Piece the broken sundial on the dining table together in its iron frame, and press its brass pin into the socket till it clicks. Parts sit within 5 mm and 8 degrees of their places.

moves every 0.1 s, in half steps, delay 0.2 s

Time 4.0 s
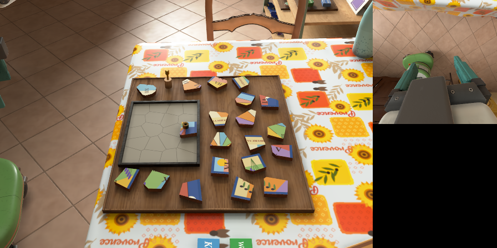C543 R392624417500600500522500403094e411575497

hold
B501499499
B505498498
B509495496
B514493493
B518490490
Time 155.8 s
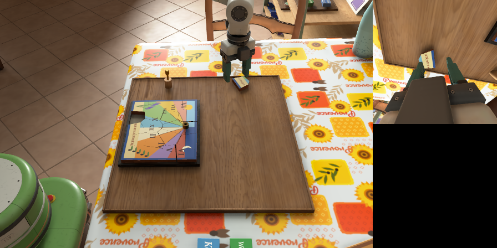C543 R534679500499600499407499463058e457591520

R505516503500502498500
R500510502
R500502500500500500500
hold
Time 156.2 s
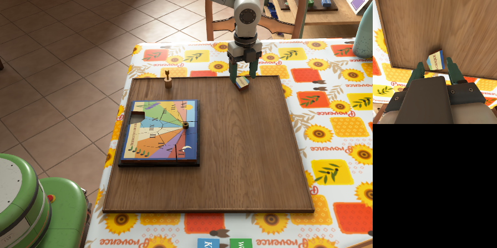C543 R537681502500600500405500468058e462592515

hold
R498508500
R498516500
R498518500
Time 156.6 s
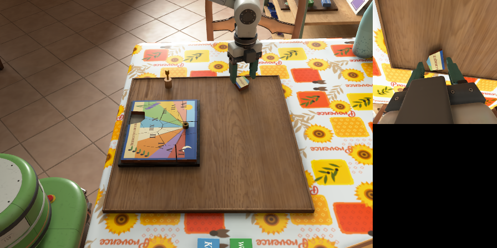C543 R538682502500600500405500468058e462593515

R500512500
R500506500
hold
hold
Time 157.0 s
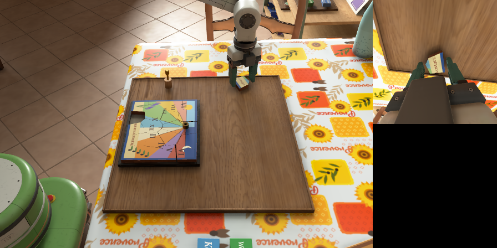C543 R537685502500600500405500468058e462595514

R500500500500502500460
R500500500500502500460
R500498500500500500460
R500498500500500500460
R500498500500500500460
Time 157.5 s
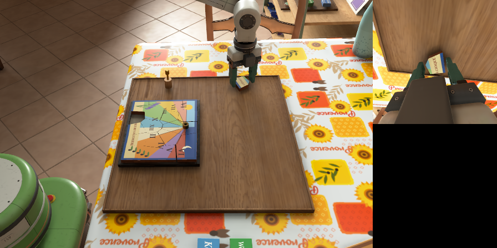C543 R537686502500600500405500469052e462595514

R500500500500500500490
R500496500500500500490
R500480500500500500490e498482510
R496462499
R474456488500502500500
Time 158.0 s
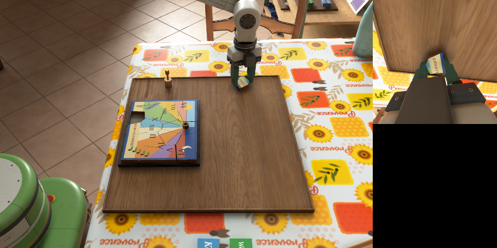C543 R537685502500600500405500469045e462595514

R449460473500506500500
R424472461500510500500
R408484452500512502500e442486543
R399496448500512502500e443490537
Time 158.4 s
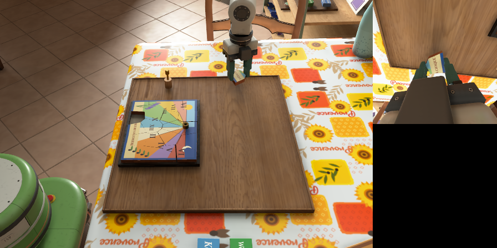C543 R532677499500600500404501471045e457590520

R399500446500512502500e449494530
R399500446500512502500
R399500448500512502500
R399500448500512502500
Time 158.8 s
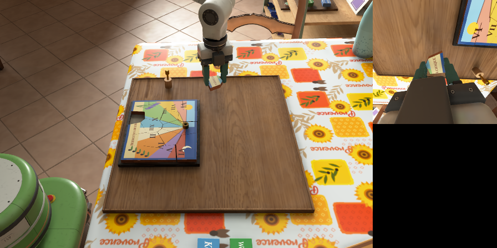C543 R512675489501600500402501479045e445588528

R399500446500512500500
R399500446500512500500
R399500448500512502500e469502510
R401500448500514502500e476502507
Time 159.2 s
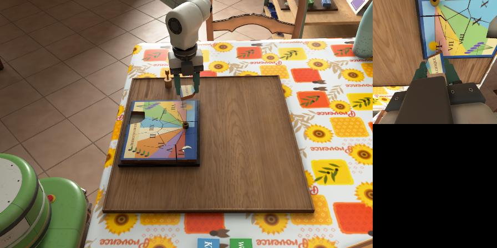C543 R490675478501600501401501488045e435588533

R403500449500512502500
R414502453500510502500
R426504462500510500500
R445508472500508500500
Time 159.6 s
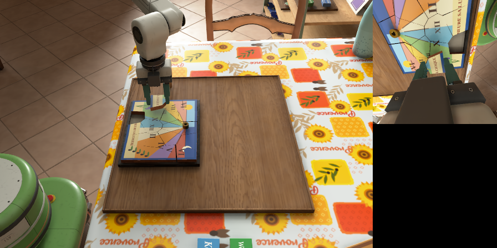C543 R469676467500600500400500497045e429590534

R463512480
R482514488
R493514496
hold
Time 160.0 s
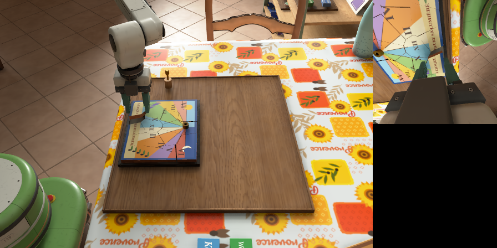C543 R456677460500600500400500502045e427593533

hold
R502500500500502500500
hold
hold
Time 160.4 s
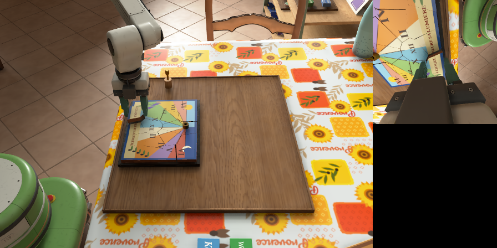C543 R455679460500600500400500502045e427594533

R498502498
R498504498
R500508498
R500512500
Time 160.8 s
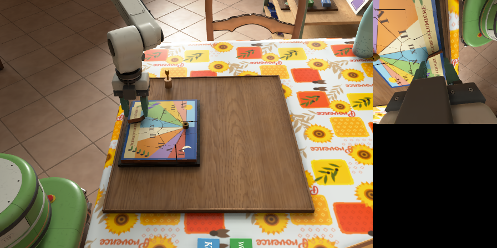C543 R455680460500600500400500503045e427594533

R500514500
R500512500
hold
hold
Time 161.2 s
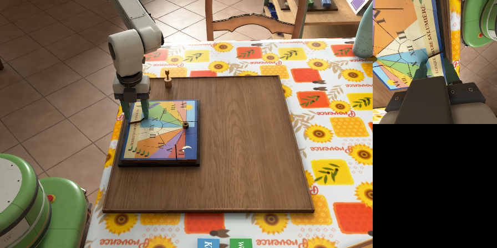C543 R456683460500600500400500503045e427595532

hold
hold
R500500500500500500510
R500500500500500500506
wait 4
R500498500
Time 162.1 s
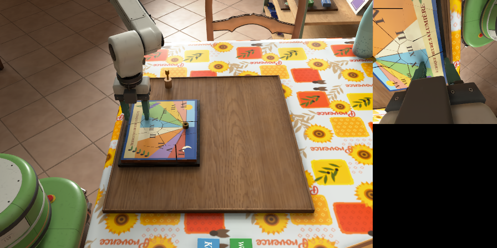C543 R456683460500600500400500503048e427596532

R500484502
R501468504
R507452516
R516442532
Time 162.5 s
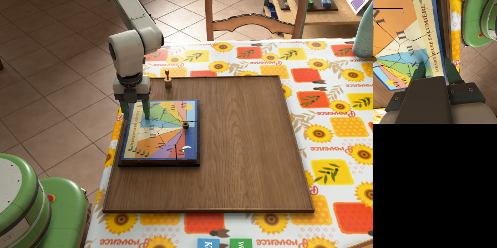C543 R456682460500600500400500503051e427595532

R525444554
R534454573e466432527
R539472584
R542490591
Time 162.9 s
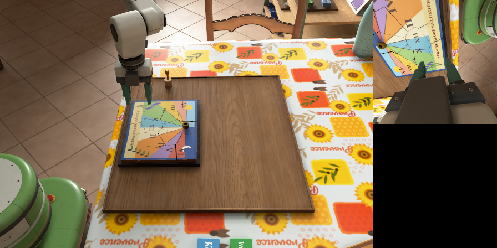C543 R458672465500600500400500503051e425584537

R544498593
R544500591
R540502582
R532502570
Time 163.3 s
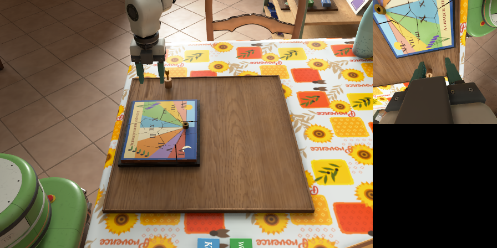C543 R468667485500600500400500503051e418573541

R524502552
R517504536
R510508521
R505508507
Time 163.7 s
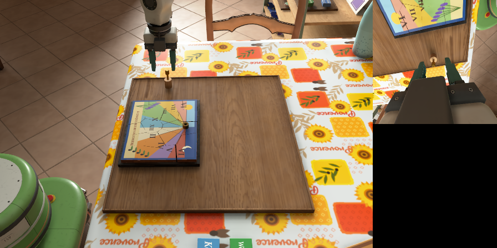C543 R475667499500600500400500503051e415570542

R500506500
hold
hold
hold
